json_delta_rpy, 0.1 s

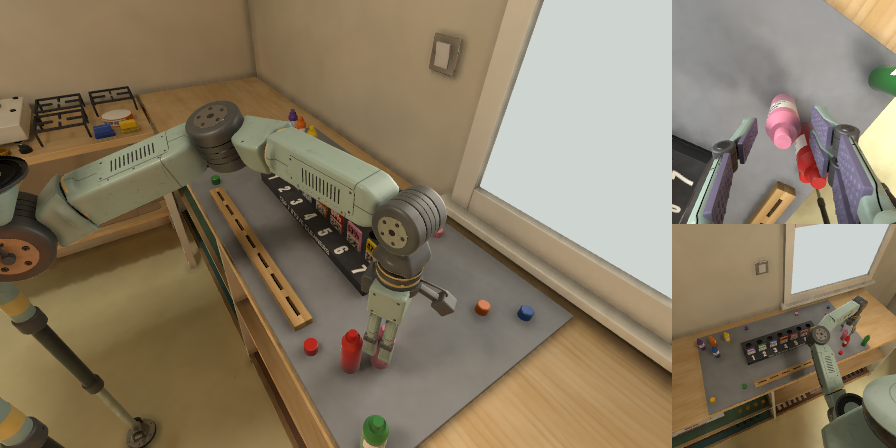R 684 -394 102, 0 0 -100, -87 -50 0, 54. Base. Camera 430 -614 606, 43 64 -64, 84 -54 2

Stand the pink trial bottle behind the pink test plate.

{"arm": {"position": {"x": 0.3, "y": 0.7, "z": -7.0}, "grip": 0.25}}
